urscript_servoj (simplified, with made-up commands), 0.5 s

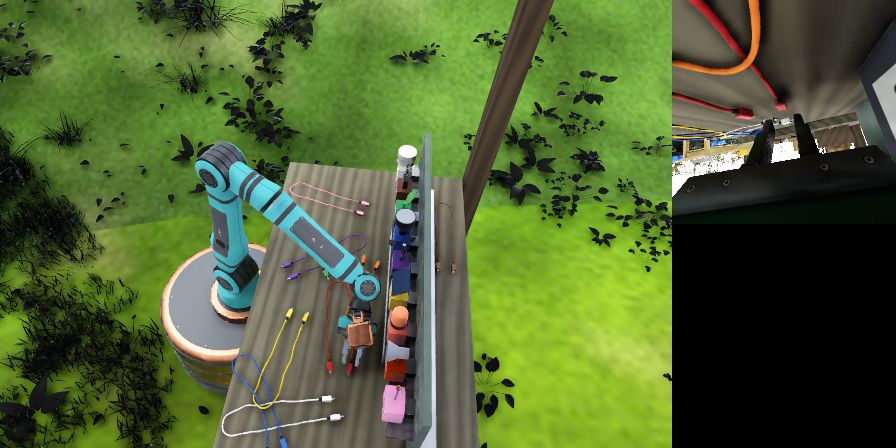R joints 18 1 119 -61 59 105, 590 -348 863, 0 -79 -61, 100 0 0, 27. Base. Camera 662 -924 2198, -14 62 -77, 97 23 2
servoj([0.3156, 0.0148, 2.0732, -1.0705, 1.0230, 1.8362])
rq_move(192)
set_base([0.000, 0.000, 0.0000])

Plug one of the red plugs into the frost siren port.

servoj([0.3188, 0.0354, 2.0910, -1.0673, 1.0046, 1.8690])
